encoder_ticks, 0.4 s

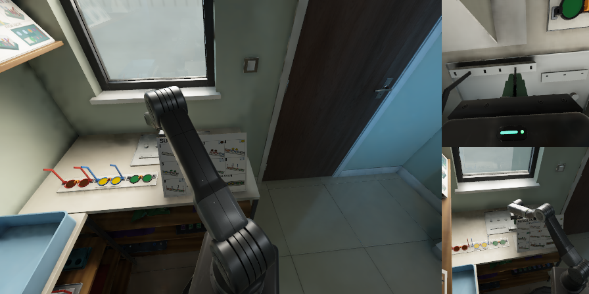R joints -45 68 48 1 66 -153, 578 438 93, -4 -1 -100, -30 95 0, 4. Torso joints 493. Base. Head 12 42. Camera -86 21 781, 72 16 -67, 21 -98 0
1532,2820,2594,2062,2801,310,4,493,0,0,2048,2187,2529

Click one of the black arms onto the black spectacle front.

1515,2761,2600,2052,2836,381,0,493,0,0,2048,2187,2529
